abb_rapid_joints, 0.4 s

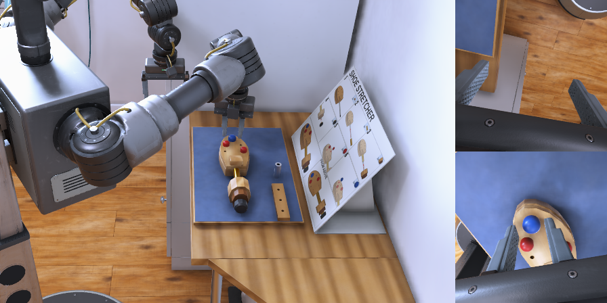R joints 102 -6 -119 68 -66 22 118, 582 -13 76, 0 0 -100, 73 -68 0, 35. L joints 113 23 -111 119 -69 12 -117, 459 159 143, 2 0 -100, -85 52 -2, 104. Torso joints 705. Base. Camera -272 -1082 1057, 49 62 -61, 81 -58 6
T_ROB_R: MoveAbsJ [101.9,-6.0,-119.0,67.7,-66.2,22.4,118.3], vmax, fine, tool0;
T_ROB_R: g_MoveTo 34.8;
T_ROB_L: MoveAbsJ [113.0,23.1,-111.3,119.0,-69.3,11.6,-117.2], vmax, fine, tool0;
T_ROB_L: g_MoveTo 104.4;
Set_torso [704.8];
Set_base [0.0,0.0,0.0];

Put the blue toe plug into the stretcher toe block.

T_ROB_R: MoveAbsJ [110.1,-5.6,-117.0,68.9,-70.1,29.1,117.8], vmax, fine, tool0;
T_ROB_L: MoveAbsJ [112.8,23.0,-111.4,118.9,-69.3,11.5,-117.2], vmax, fine, tool0;
Set_torso [705.9];
